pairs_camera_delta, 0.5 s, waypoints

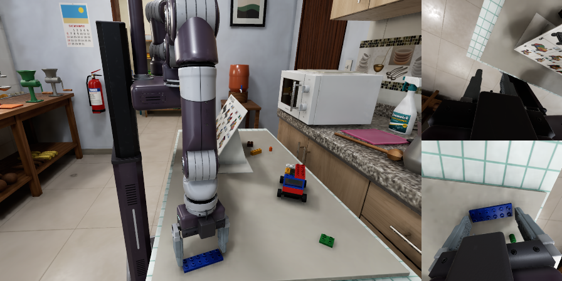R -22 255 519, -1 94 34, -93 12 -34, 94. L -89 -353 1320, -1 94 34, 33 33 -89, 40. Base. Camera 1262, 1 -94 -34

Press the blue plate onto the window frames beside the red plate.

R: position x=+1 y=+13 z=+5 rotation rx=-0.3 ry=-0.1 rz=+0.3 grip=-15 | L: position x=+0 y=+0 z=+0 | base forward=+0 left=+0 turn_left=+0.0
